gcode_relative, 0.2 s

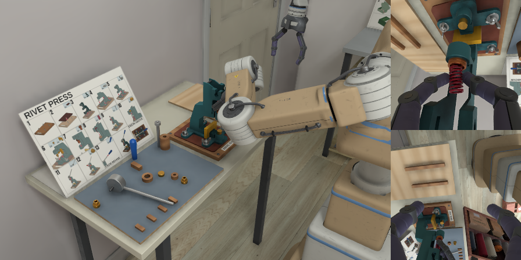R 421 -204 286, 3 17 -98, -99 17 0, 89, tips 0 -53 146, 0 53 146. L 522 62 173, 62 -30 -73, 28 95 -15, 14, tips 0 16 146, 0 -15 146. Base. Camera -95 1049 853, 49 -67 -56, -81 -59 0

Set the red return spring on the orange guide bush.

T1 G91 G1 X0.0 Y0.0 Z0.0 A0.0 B0.0 C0.0 S89.8
T2 G91 G1 X0.2 Y0.6 Z-1.7 A0.0 B0.0 C0.0 S0.0
